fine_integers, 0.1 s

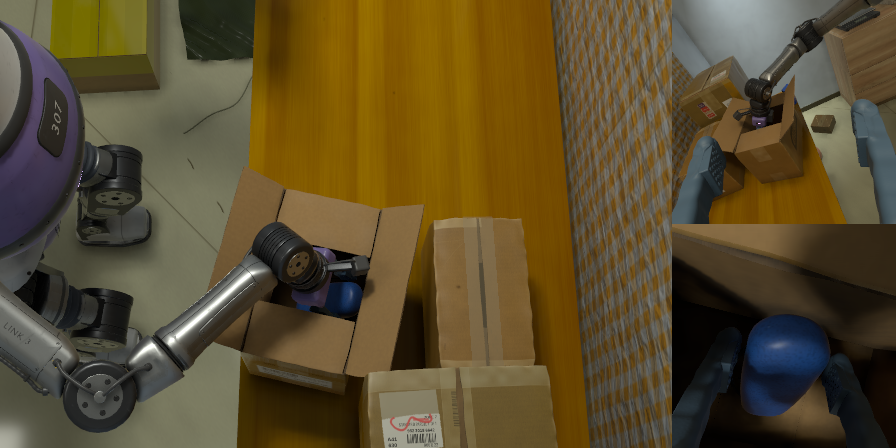R 627 -256 862, 41 -9 -91, -22 -98 0, 67. L 451 189 1192, -7 -98 -19, -98 10 -16, 100. Camera 612 -622 2263, 0 33 -94, 100 0 1
62680,-25589,86236,30042,-3318,6687,6675,45099,18921,119228,11930,-15106,11805,10000

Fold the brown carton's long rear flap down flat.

62713,-25586,89328,30043,-3321,6712,6675,45086,18927,119239,11928,-15106,11807,10000
